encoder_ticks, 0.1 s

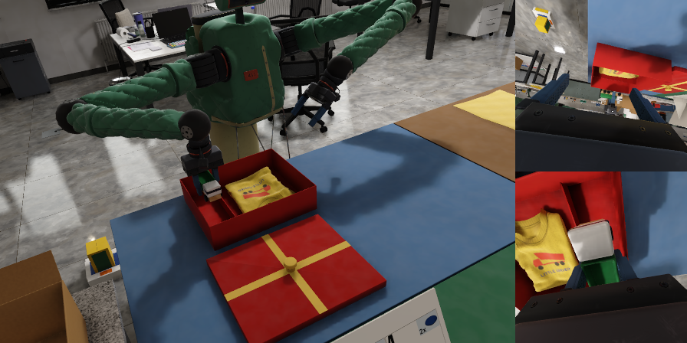R joints 99 86 -95 114 -88 93 40, 613 -577 123, 0 0 -100, -20 -98 0, 46. L joints 110 32 -108 121 -54 31 146, 575 -141 188, -16 -72 -67, 97 -22 0, 110. Torso joints 565. Camera 1488 -993 761, -70 48 -53, 62 78 -10
3179,3022,967,3346,1048,3109,2503,46,3300,2407,825,3425,1431,2404,3714,110,565

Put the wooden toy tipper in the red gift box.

3175,3027,967,3352,1047,3106,2510,36,3300,2407,825,3425,1431,2404,3714,110,566
